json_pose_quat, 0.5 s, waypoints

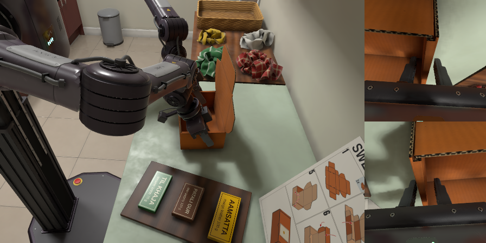R 548 -94 47, 47 0 -88, 1 100 1, 32. L 552 114 48, 50 -1 -86, 1 100 0, 32. Base. Camera 420 -657 641, 6 73 -68, 100 -6 1
{"right": {"position": [0.548, -0.094, 0.047], "rotation": [0.244, 0.004, 0.970, 0.002], "gripper": 0.032}, "left": {"position": [0.552, 0.114, 0.048], "rotation": [0.260, 0.005, 0.966, -0.003], "gripper": 0.032}, "base": [0.000, 0.000, 0.000]}

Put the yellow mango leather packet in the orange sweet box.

{"right": {"position": [0.550, -0.094, 0.171]}, "left": {"position": [0.553, 0.114, 0.173]}}
